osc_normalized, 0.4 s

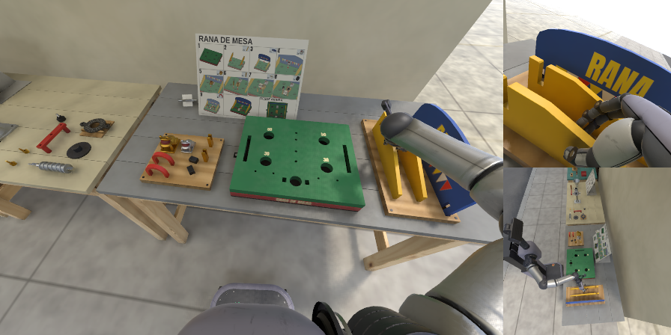R 582 -451 40, 47 -5 -88, -10 -99 0, 25, tips 13 20 105, 20 58 105, 5 58 105, -9 34 55. Base. Camera 123 0 528, 58 2 -82, 3 -100 0

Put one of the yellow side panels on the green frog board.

[0.000, 0.000, 0.000, 0.000, 0.000, 0.000, 0.78, 0.001, 0.027, 0.000, 0.000, -0.023, 0.000, 0.000, -0.029, 0.000, 0.000, 0.000, 0.000, 0.000, 0.000, 0.000]
